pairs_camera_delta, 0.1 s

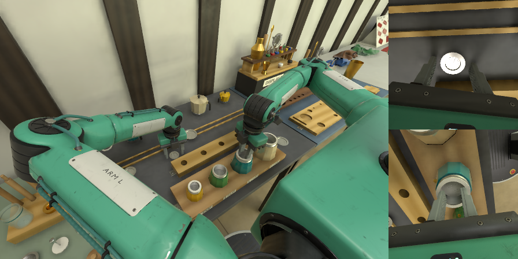R 194 88 666, -1 74 68, 44 61 -66, 27. L -90 107 777, 0 74 67, 94 -23 26, 60. Base. Camera 619, 0 -74 -68

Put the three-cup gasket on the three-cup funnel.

R: position x=+1 y=+2 z=+0 grip=+3 | L: position x=+0 y=+2 z=+1 | base forward=+0 left=+0 turn_left=+0.0
